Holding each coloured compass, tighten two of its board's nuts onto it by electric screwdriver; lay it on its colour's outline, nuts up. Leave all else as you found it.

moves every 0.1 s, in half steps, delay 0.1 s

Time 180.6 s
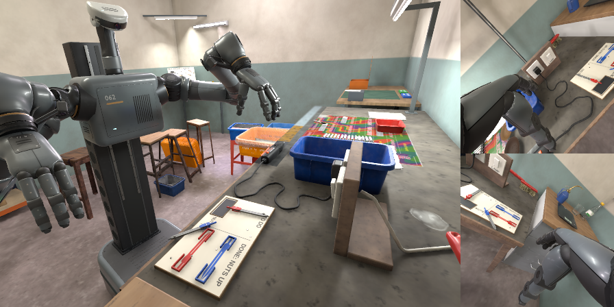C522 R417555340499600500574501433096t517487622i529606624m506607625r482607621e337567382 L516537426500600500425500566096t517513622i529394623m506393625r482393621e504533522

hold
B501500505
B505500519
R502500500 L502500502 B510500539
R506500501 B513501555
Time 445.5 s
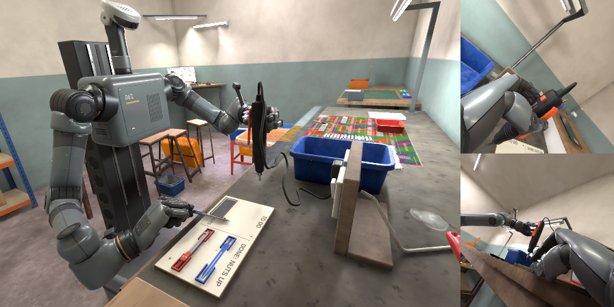C522 R468585373575535557537407509000t517538623i524552625m506545564r486543557e365592405 L516536398470502405405500530041t516482624i526425624m506425625r487461559e487568531

hold
hold
hold
hold
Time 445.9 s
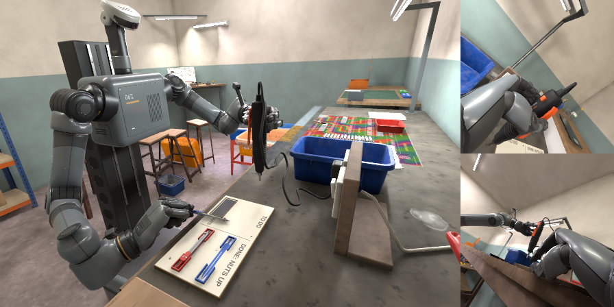C522 R468585373575535557537407509000t517538623i524552625m506545564r486543557e365592405 L516536398470502405405500530041t516482624i526425624m506425625r487461559e487568531

hold
hold
hold
hold
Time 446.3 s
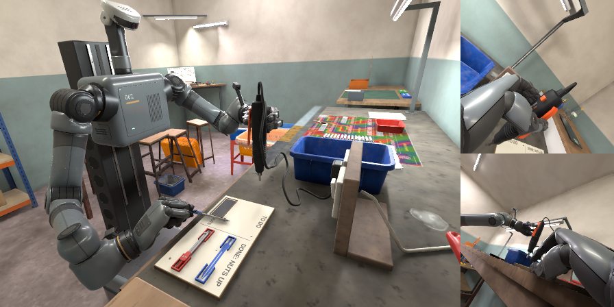C522 R468585373575535557537407509000t517538623i524552625m506545564r486543557e365592405 L516536398470502405405500530041t516482624i526425624m506425625r487461559e487568531

hold
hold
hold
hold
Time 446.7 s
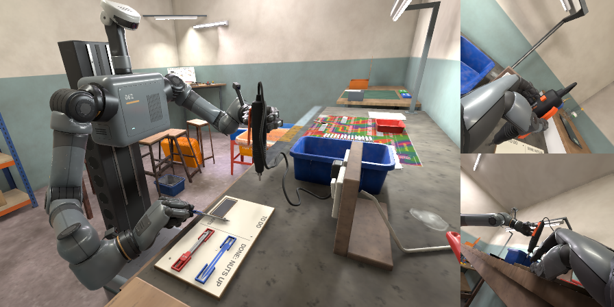C522 R468585373575535557537407509000t517538623i524552625m506545564r486543557e365592405 L516536398470502405405500530041t516482624i526425624m506425625r487461559e487568531

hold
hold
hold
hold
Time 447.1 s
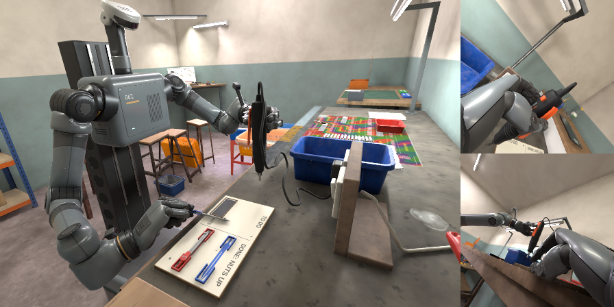C522 R468585373575535557537407509000t517538623i524552625m506545564r486543557e365592405 L516536398470502405405500530041t516482624i526425624m506425625r487461559e487568531

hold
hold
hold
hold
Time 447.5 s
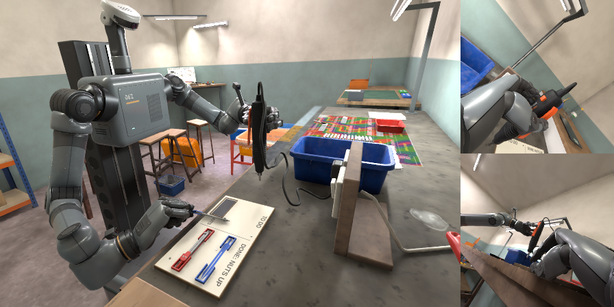C522 R468585373575535557537407509000t517538623i524552625m506545564r486543557e365592405 L516536398470502405405500530041t516482624i526425624m506425625r487461559e487568531

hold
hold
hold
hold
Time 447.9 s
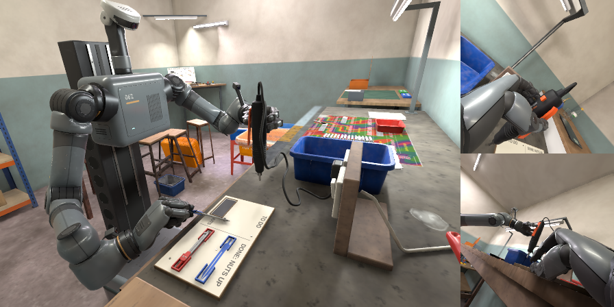C522 R468585373575535557537407509000t517538623i524552625m506545564r486543557e365592405 L516536398470502405405500530041t516482624i526425624m506425625r487461559e487568531

Rt501508497
hold
hold
hold
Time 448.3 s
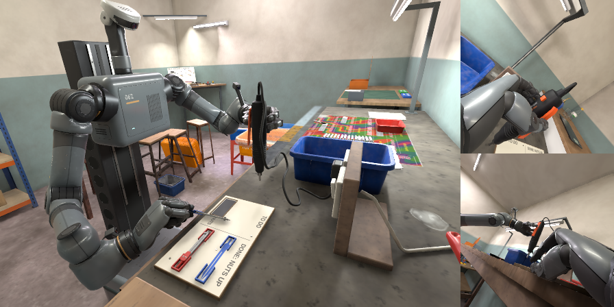C522 R468585373575535557537407509000t516538623i524552625m506545564r486543557e365592405 L516536398470502405405500530041t516482624i526425624m506425625r487461559e487568531

hold
hold
hold
hold
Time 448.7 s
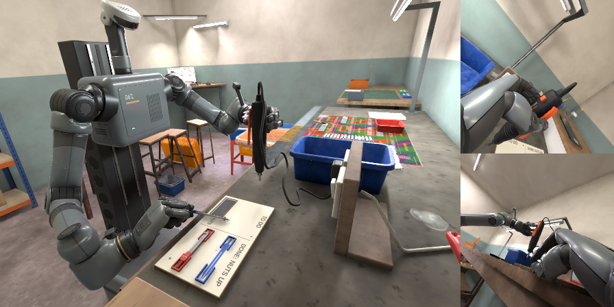C522 R468585373575535557537407509000t516538623i524552625m506545564r486543557e365592405 L516536398470502405405500530041t516482624i526425624m506425625r487461559e487568531

hold
hold
hold
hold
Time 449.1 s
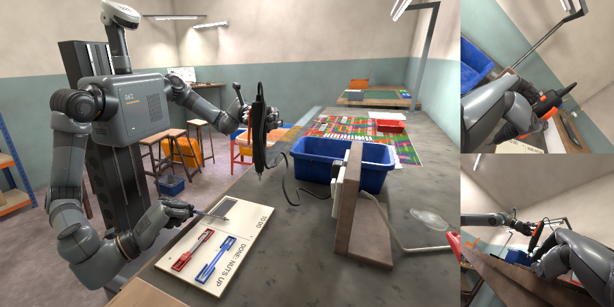C522 R468585373575535557537407509000t516538623i524552625m506545564r486543557e365592405 L516536398470502405405500530041t516482624i526425624m506425625r487461559e487568531

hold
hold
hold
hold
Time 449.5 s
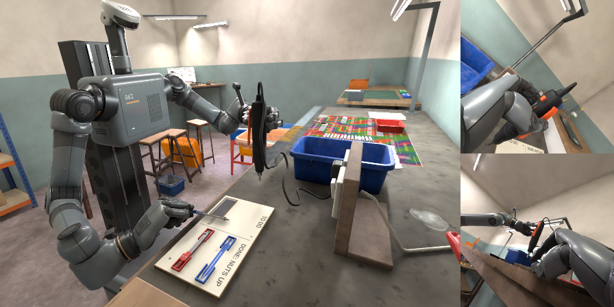C522 R468585373575535557537407509000t516538623i524552625m506545564r486543557e365592405 L516536398470502405405500530041t516482624i526425624m506425625r487461559e487568531

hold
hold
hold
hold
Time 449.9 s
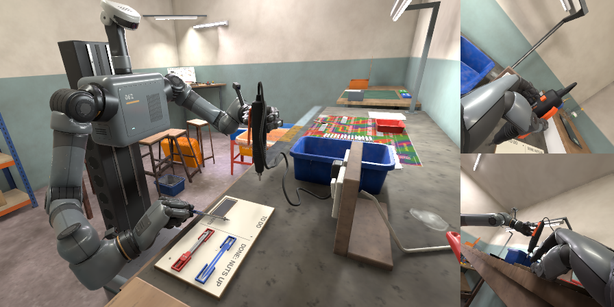C522 R468585373575535557537407509000t516538623i524552625m506545564r486543557e365592405 L516536398470502405405500530041t516482624i526425624m506425625r487461559e487568531

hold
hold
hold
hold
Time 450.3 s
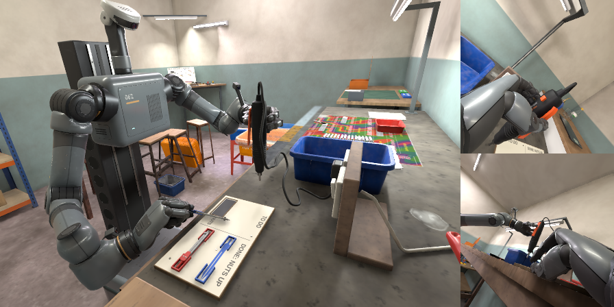C522 R468585373575535557537407509000t516538623i524552625m506545564r486543557e365592405 L516536398470502405405500530041t516482624i526425624m506425625r487461559e487568531

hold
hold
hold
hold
